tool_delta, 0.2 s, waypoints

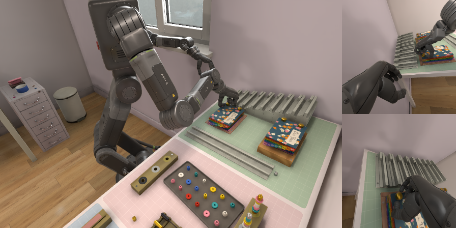R 259 607 842, 5 100 0, 97 -5 22, 16, tips 17 24 106, 17 68 108, 7 43 67, -10 42 58, -22 40 53. L 170 532 1059, 5 93 -37, -93 18 31, 31, tips 15 -24 124, 21 -70 125, 4 -69 125, -12 -70 122, -28 -72 109. Base. Camera 644, -4 60 80, 100 7 0

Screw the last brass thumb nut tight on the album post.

R502501500499505409499t500502500i500500500m500500506r500499506l501499506 L500500500500500499500i500500500m500500500r500500500l500500500 B500501500
